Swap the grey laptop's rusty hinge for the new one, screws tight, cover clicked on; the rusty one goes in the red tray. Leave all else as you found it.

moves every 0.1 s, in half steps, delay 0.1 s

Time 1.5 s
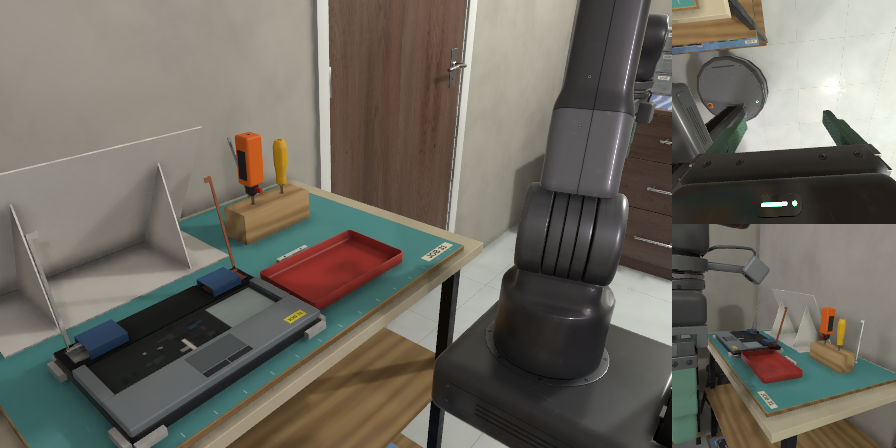C525 R635584487500600500567500575110e587473424

B504484500
hold
hold
hold
hold
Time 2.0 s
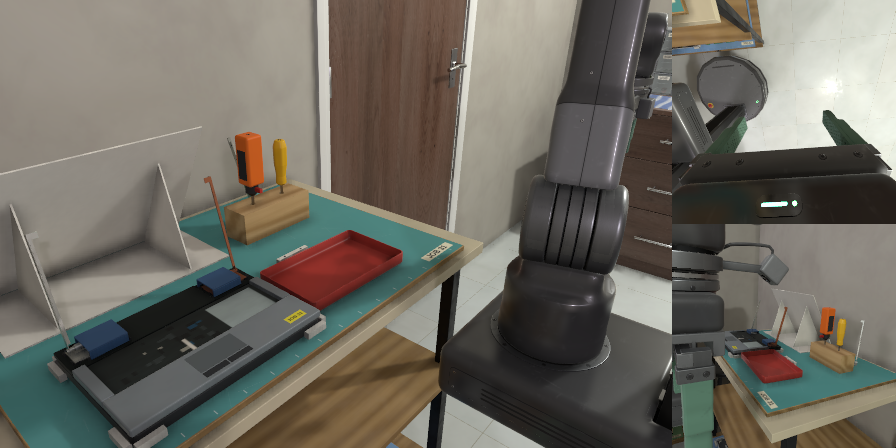C525 R637583492500600500567500575110e591473431

hold
hold
hold
R481498486500504500460
R463498472502510499500
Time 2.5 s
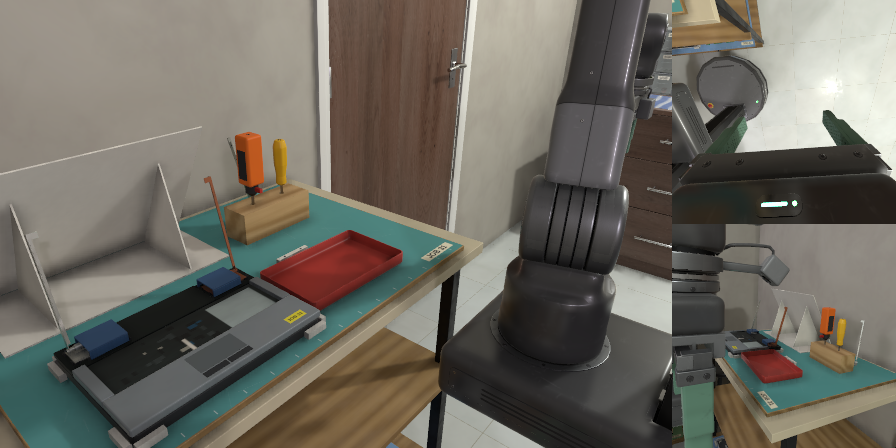C525 R637584492500600500567500574110e591473432

R440498456502514499500
R422498446502518499500
R411498444503522498500
R408498443503524498500
R406498447502522499500
